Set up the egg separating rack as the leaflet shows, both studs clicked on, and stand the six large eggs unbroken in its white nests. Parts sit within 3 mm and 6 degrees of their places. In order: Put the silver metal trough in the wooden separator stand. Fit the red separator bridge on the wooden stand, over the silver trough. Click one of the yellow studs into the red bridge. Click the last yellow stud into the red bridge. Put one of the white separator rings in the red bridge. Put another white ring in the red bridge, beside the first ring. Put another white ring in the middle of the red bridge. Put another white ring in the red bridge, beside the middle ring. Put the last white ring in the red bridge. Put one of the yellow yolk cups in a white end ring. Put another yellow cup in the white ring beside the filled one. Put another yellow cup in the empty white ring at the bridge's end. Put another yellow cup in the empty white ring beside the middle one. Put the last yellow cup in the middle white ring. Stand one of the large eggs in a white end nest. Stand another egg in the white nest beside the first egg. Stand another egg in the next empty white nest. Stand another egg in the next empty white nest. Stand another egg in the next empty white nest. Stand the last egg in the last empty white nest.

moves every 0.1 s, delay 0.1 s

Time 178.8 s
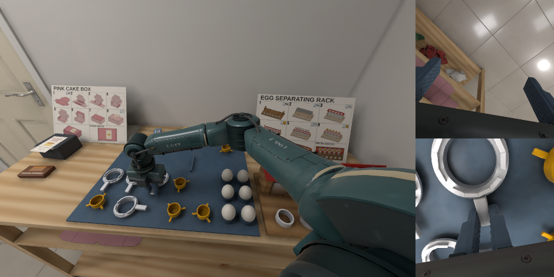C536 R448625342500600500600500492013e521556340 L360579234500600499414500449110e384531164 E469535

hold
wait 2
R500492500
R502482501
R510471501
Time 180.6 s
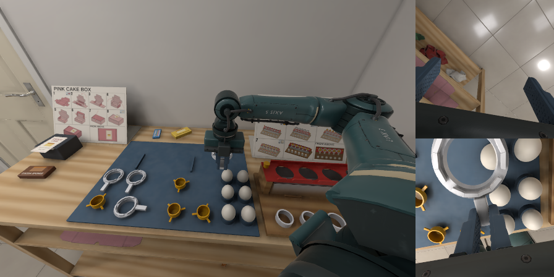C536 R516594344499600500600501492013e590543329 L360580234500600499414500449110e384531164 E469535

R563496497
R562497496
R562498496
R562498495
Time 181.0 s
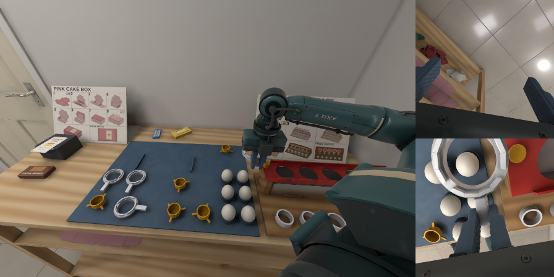C536 R544592342500600500600500492013e610543308 L360580234500600499414500449110e384531164 E469535

R562498494e527507444 Le500500500
R561499493e521508446
R562500493e516507446
R562500492e510506451
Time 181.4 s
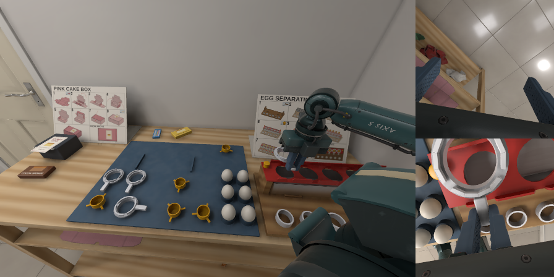C536 R572592339500600500600500492013e620546283 L360580234500600499414500449110e384531164 E469535

R561500491500501500500e506505454
R561501491e503503459
R561503490e501501463
R560504489e499502470
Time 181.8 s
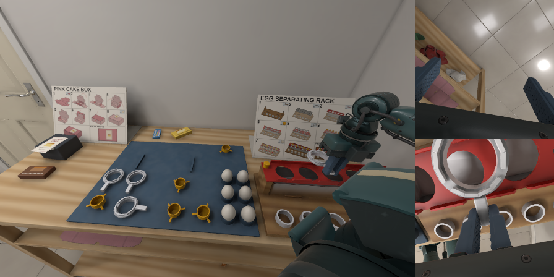C536 R603592334499600500600501491013e622547264 L360579234500600499414500449110e384531164 E469535

R560505489e498502476
R555509489e498501481
R546513490501500499500e498501486
R531515494e499501493
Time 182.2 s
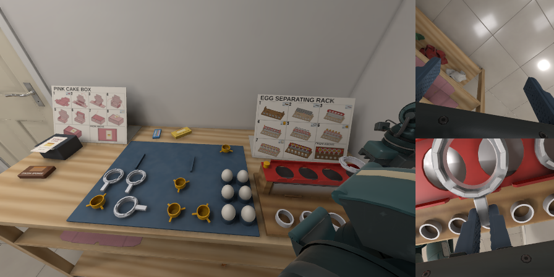C536 R623596329499600500600501491013e621549255 L360580234500600499414500449110e384531164 E469535

R515514497e499504496
R505509499e500502500
Re500499500
hold
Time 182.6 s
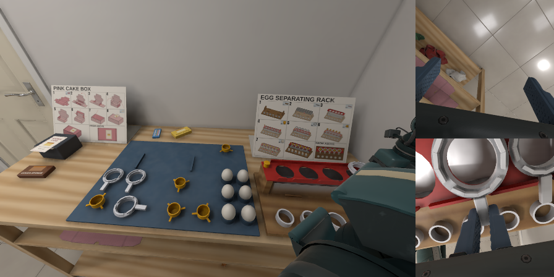C536 R628600328500600500600500491013e621549254 L360579234500600499414500449110e384531164 E469535

hold
hold
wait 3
R500505500499499500500
R500510500
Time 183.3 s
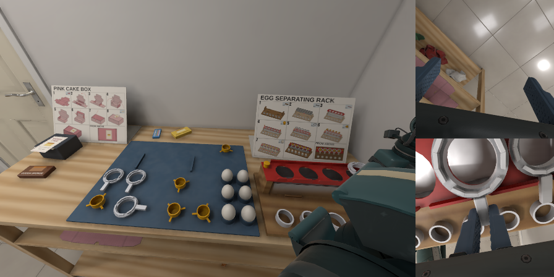C536 R627600329500600500600500491013e621549254 L360579234500600499414500449110e384531164 E469535

R500510500
R500508501
R500507500
R500507500
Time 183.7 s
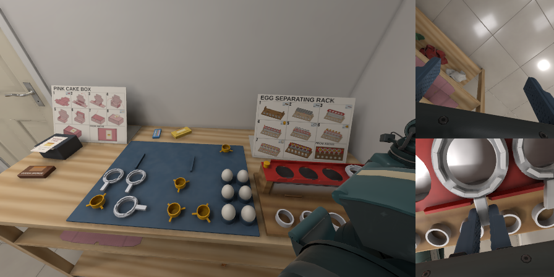C536 R627605329500600499600500492013e621549254 L360579234500600499414500449110e384531164 E469535

hold
R500501500
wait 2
R500501500499500500510
hold
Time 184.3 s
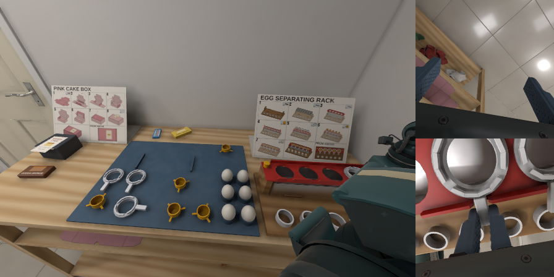C536 R627606329500600499600500492013e621550255 L360579234500600499414500449110e384531164 E469535

hold
hold
R500494500
R500484500e500500500
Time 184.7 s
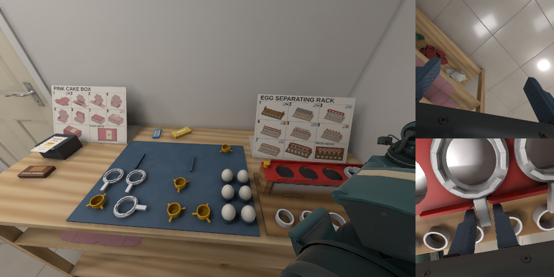C536 R627605329500600499600500492023e621549255 L360579234500600499414500449110e384531164 E469535

R488478503500499500507
R468478507
R451484511500496500500
R441490512500492501500e502500519
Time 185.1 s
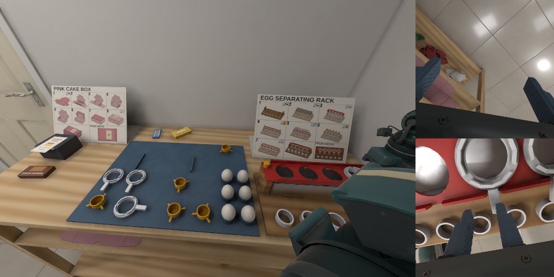C536 R618597331500600499600500494030e621548258 L360580234500600499414500449110e384531164 E469535

R436494512500488501500e502501525
R436496512500485500500e501500533
R435498510500484500500e499497539
R434499508500484501500e497496542
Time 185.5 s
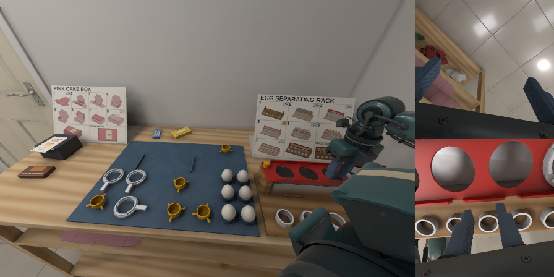C536 R586594337501600499599499517030e622547272 L360579234500600499414500449110e384531164 E469535

R435499507500483501500e493498547
R435500507500483501500
R435500506500483501500
R434501504500483501500
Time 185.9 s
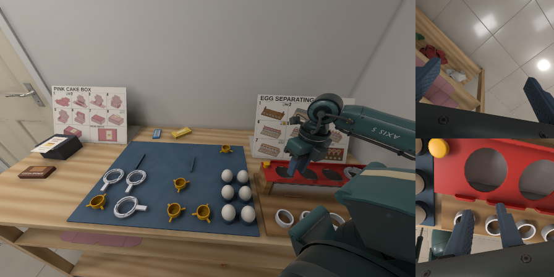C536 R561595340500600499592500538030e616545295 L360580234500600499414500449110e384531164 E469535

R434501503500484501500
R434501501500484501500
R436501500500483501500
R435502500500483501500
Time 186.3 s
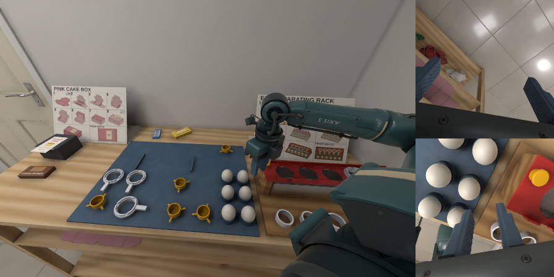C536 R528595340500600499577500563030e600543321 L360580234500600499414500449110e384531164 E469535

R434502499500483501500e444495545
R435502497501484501500e440495538
R435502496501484501500e439495531
R435504495500483501500
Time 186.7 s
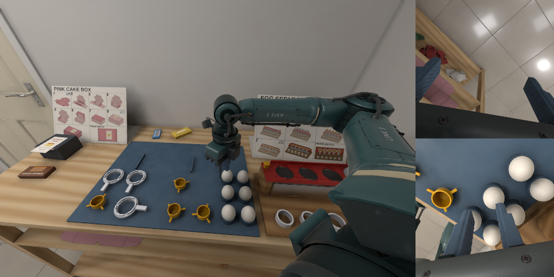C536 R502596339500600500561500579030e573541339 L360580234500600499414500449110e384531164 E469535

R435504494500483500500
R435505493501483501500
R436506492501484501500
R435507490500483501500
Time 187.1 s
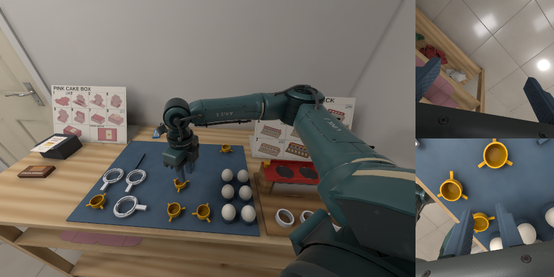C536 R473597336500600500539500592030e544541344 L360579234500600499414500449110e384531164 E469535

R436509490500484501500
R437511489501486501500
R440514489501489501500
R447518489500493501500
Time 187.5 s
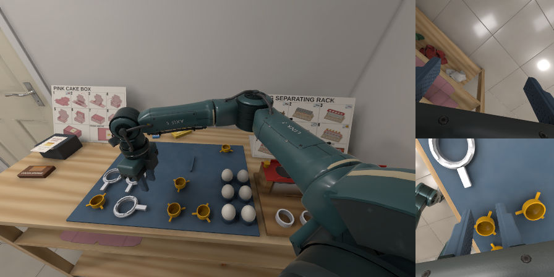C536 R445602331500600500517500599030e516544339 L360579234500600499414500449110e384531164 E469535

R460521492
R476520497501499501500
R490515500
R497507502
